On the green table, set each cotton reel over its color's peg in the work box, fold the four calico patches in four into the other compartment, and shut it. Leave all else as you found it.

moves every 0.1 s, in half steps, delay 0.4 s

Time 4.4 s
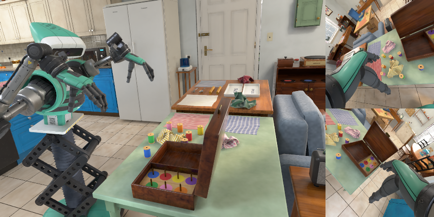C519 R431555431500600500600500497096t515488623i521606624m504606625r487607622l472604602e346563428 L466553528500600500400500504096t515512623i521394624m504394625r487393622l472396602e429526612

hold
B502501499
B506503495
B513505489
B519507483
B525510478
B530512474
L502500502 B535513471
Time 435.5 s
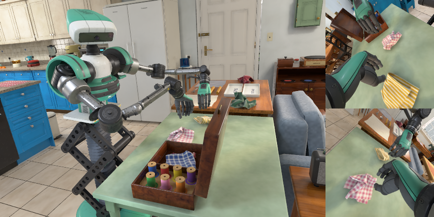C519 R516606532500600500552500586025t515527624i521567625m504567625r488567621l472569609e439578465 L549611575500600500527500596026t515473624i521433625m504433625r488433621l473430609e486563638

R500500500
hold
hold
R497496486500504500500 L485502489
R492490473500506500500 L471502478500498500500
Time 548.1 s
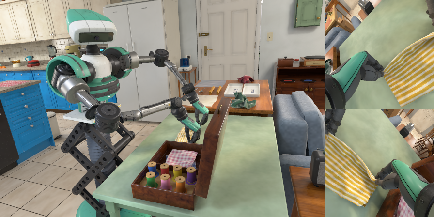C519 R523633510483598507598518488000t515540625i522552626m505551625r487547622l472548609e438575460 L543633559484599506412483545000t514460625i522450626m503452626r487453622l472451609e493540634

Rt501486500i499514500m500514500r500516500l500518500 Lt501513500i499484500m500484500r500486500l500483500
Rt500487500i499512499m500511500r501511499l501512499 Lt501513500i500485499m500487500r501492499
Rt500493500i500505499m500505500r501506499 Lt500506500i500491500r501495499l501494499
Rt500498500i500501499l500502500
Rl500501500 Lr500497500l500499500
hold
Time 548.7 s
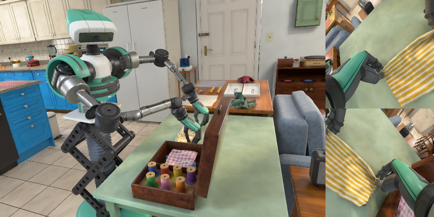C519 R523633510483598507598518488014t515533624i521562627m504562625r487561622l472564610e438575460 L543633559484599506412483545011t515467624i521442626m504441625r486437623l471436610e493540634

hold
hold
hold
hold
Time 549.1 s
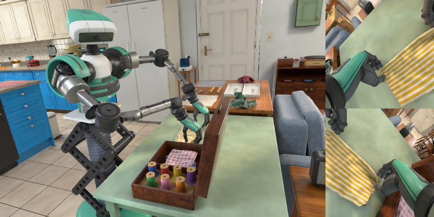C519 R523633510483598507598518488025t515527624i521566625m504567625r488567621l472569609e438575460 L543633559484599506412483545025t515473624i521433625m504433625r487432622l472431609e493540634

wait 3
R505504497496500493500 L506502499497502495500
R513506495495498487500 L514504497495504487500
R519508492492494481500 L520506496492506481500
R524508489491492477500 L525506493491506477500
R528506486491494477500 L527504494491506477500
R528500486494494481500 L527498492492508481500
R522488489495494487500 L519486494495508487500
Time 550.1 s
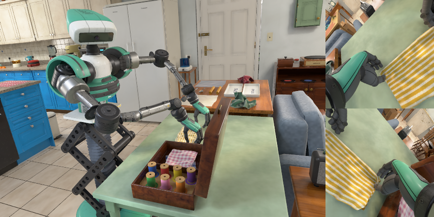C519 R525634509489599504599511489025t515527624i521566625m504567625r488567621l472569609e437576459 L545634559490599504412489547025t515473624i521433625m504433625r487432622l472431609e493541634

R514476491496496493500 L511474496496506493500
R507464496499496496500 L505466497497506497500
R502462498 L504466499500506498500e499476504
R502466500500498500500 L502468500500506500500
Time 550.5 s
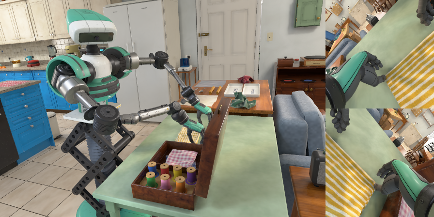C519 R531635506504600498600496494025t515527624i521566625m504567625r488567621l472569609e436577459 L551634557504600498415504552025t515473624i521433625m504433625r487432622l472431609e492544636

R502470500500498500500 L502470500
R502478500 L502478500500504502500
R502482500500498500500 L502484500
R500490500
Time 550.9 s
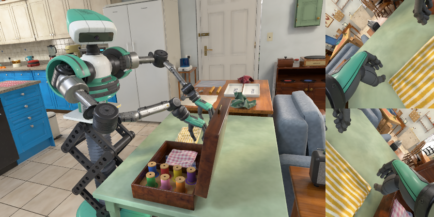C519 R533628505506600497600494496025t515527624i521566625m504567625r488567621l472569609e436575457 L552628557507600497417507555025t515473624i521433625m504433625r487432622l472431609e492542637

hold
hold
R500498500
L498498500500502500500
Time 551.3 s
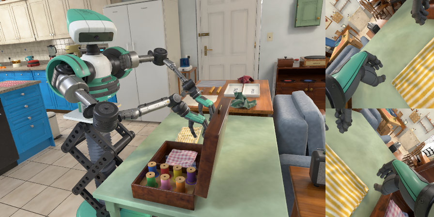C519 R533624505506600498600494497025t515527624i521566625m504567625r488567621l472569609e437573457 L553624557506600497418507558025t515473624i521433625m504433625r487432622l472431609e491538638

R496492501500492502500 L494492501502508500500
R494488499498484502500 L491486504502516500500
R491480498498476502500e495480478 L485480507502526500500
R488476501498470502500e495478475 L480478512502532502500e485492526
R486472501500468502500e493478477 L478474511502536502500e481500528
R486474501501468504500 L478472511502536502500e485504524
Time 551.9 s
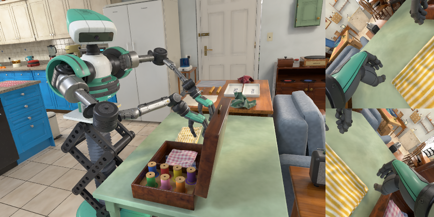C519 R533623505506600498600494499025t515527624i521566625m504567625r488567621l472569609e437573456 L552623557506600497420506559025t515473624i521433625m504433625r487432622l472431609e491538638

R487474499499468504500 L478472511502536502500
R484480501499466504500 L476476511502536502500
R486478503500466502500 L473480510502538502500
R485484507500468502500 L471484508502538502500
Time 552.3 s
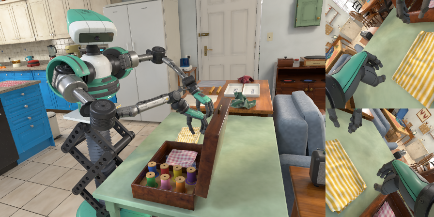C519 R531618505505600498598496519025t515527624i521566625m504567625r488567621l472569609e436569452 L548619559505600498434505575025t515473624i521433625m504433625r487432622l472431609e488536643

R485488507500468502500 L466488505501538504500
R483492508501468504500 L464490505500536502500
R484494510501466504500 L462496504500536502500
R482496512500466502500 L460496504502536502500
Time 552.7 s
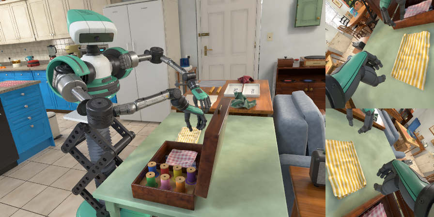C519 R528614505503600498591498542025t515527624i521566625m504567625r488567621l472569609e435565448 L543614561504600498456503590025t515473624i521433625m504433625r487432622l472431609e485537647

R484496512500468502500e504492501 L460498504502536502500
R484496512500468502500 L462498506502536502500
R484496512500470502500 L464498505500534502500
R484500512501474504500 L468498505501530504500
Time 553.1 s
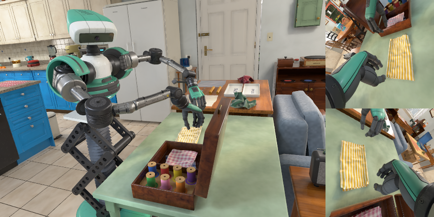C519 R524612507502600499578499562025t515527624i521566625m504567625r488567621l472569609e434564448 L536612562502600498481502598025t515473624i521433625m504433625r487432622l472431609e483538649

R490498508500480502500 L474498501500522502500
R493498506500484502500 L484498499500516502500
R495500503 L490500502
hold
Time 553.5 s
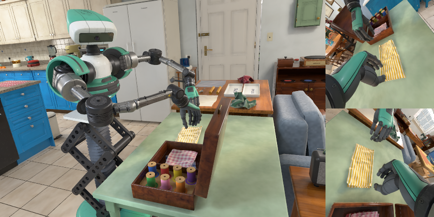C519 R521611510501600499562500579025t515527624i521566625m504567625r488567621l472569609e435563448 L528611563501600499507501600025t515473624i521433625m504433625r487432622l472431609e482539650

L498498500500500500500
hold
hold
L500500500
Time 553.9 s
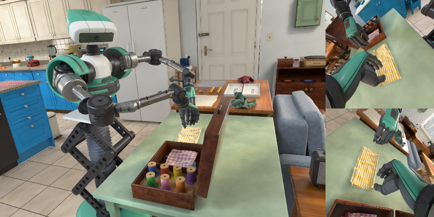C519 R519611511500600500552500585025t515527624i521566625m504567625r488567621l472569609e436564449 L524611563500600500519501598025t515473624i521433625m504433625r487432622l472431609e483540650

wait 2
R509504502500494500500t500494500i500506500m500506500r500506500l500506500 L495506495500506500500t500506500i500495500m500494500r500494500l500494500e507492492
R518512506500488500500t500489500i500512500m500511500r500512500l500511500 L487514488500510498500t500511500i500489500m500489500r500489500l500489500e508496490
R529520512500484500500t500490500m500510500l500510500 L484522481499514496500t500510500m500490500l500490500
R536524515500482500500 L479528478499516496500
R535526519500482500500 L480528474500514498500
